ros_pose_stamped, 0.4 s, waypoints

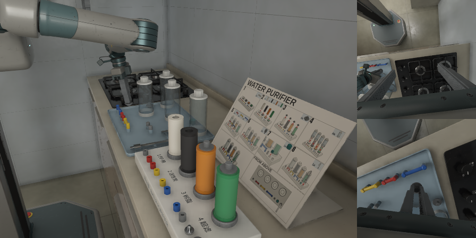R 487 78 80, 13 -7 -99, 50 86 0, 14. L 381 416 451, 0 0 -100, 0 100 0, 128. Base. Camera 239 -1180 532, 34 85 -40, 93 -38 -1
right_pose: {position: {x: 0.4868, y: 0.0778, z: 0.0799}, orientation: {x: 0.260, y: 0.963, z: -0.018, w: 0.073}}
right_gripper: {position: 0.0142}
left_pose: {position: {x: 0.3812, y: 0.4159, z: 0.4514}, orientation: {x: 0.001, y: -1.000, z: 0.000, w: 0.001}}
left_gripper: {position: 0.1280}
base: {forward: 0.0000, left: 0.0000, turn_left: 0.000}

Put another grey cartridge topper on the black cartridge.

right_pose: {position: {x: 0.4704, y: -0.0797, z: 0.1476}, orientation: {x: 0.244, y: 0.967, z: -0.019, w: 0.073}}
right_gripper: {position: 0.0002}
left_pose: {position: {x: 0.3812, y: 0.4152, z: 0.4516}, orientation: {x: 0.001, y: -1.000, z: 0.000, w: 0.000}}
base: {forward: 0.0001, left: 0.0001, turn_left: 0.000}
